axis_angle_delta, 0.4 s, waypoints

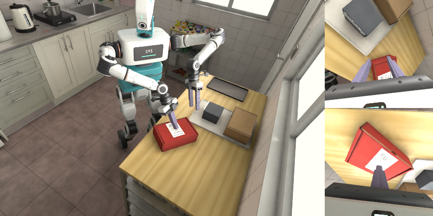R 587 10 101, 44 24 -87, -48 87 0, 0. L 516 172 156, 42 -1 -91, 91 -1 42, 60. Base. Camera 1180 -423 932, -64 35 -69, 41 91 8

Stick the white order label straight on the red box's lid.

right position: -2.8 0.1 -0.5; rotation: -0.21 0.96 0.18 0.1
left position: 0.0 0.0 0.0; rotation: 0.05 -1.00 0.01 0.6
base: 0.0 0.0 0.0
